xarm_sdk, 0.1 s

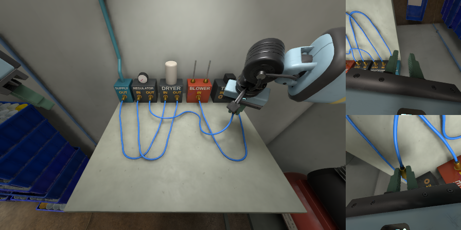R 535 -232 81, 27 -16 -95, 49 87 -1, 15. L 441 327 195, 28 -9 -96, 30 95 0, 25. Base. Head 0 45. Camera 218 0 378, 70 0 -71, 0 -100 0
right.set_servo_cartesian([535.0, -232.2, 81.3, -179.5, 18.2, 150.5])
right.set_gripper_position(112)
left.set_servo_cartesian([441.0, 327.2, 195.2, -179.8, 17.1, 162.6])
left.set_gripper_position(195)
base.move(0.0, 0.0, 0.0)
head.move(0.0, 45.4)

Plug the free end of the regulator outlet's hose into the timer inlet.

right.set_servo_cartesian([583.5, -230.2, 80.3, -179.5, 18.2, 167.0])
right.set_gripper_position(4)
left.set_servo_cartesian([441.2, 327.2, 195.3, -179.8, 17.1, 162.6])
